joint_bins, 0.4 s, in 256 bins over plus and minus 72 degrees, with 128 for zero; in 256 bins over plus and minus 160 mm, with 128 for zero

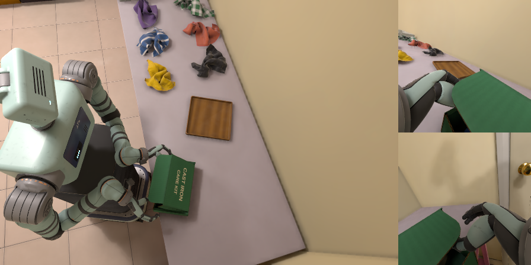R joints -10 14 -37 137 -22 -95 151, 370 -179 127, 82 26 -51, 30 -96 0, 48, tips 13 9 104, 17 72 105, 5 68 105. L joints 9 3 -53 115 -21 -113 171, 401 46 113, 82 -27 -50, -32 -95 0, 0, tips 15 -34 104, 18 -44 105, 2 -43 105. Torso joints 321. Base. Camera 456 -299 1180, 5 42 -91, 99 10 10

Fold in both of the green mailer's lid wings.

129 158 148 138 171 140 106 168 128 129 128 128 128 128 127 128 128 128 128 128 128 128 128 128 0 128 128 128 128 128 128 128 127 128 127 128 128 128
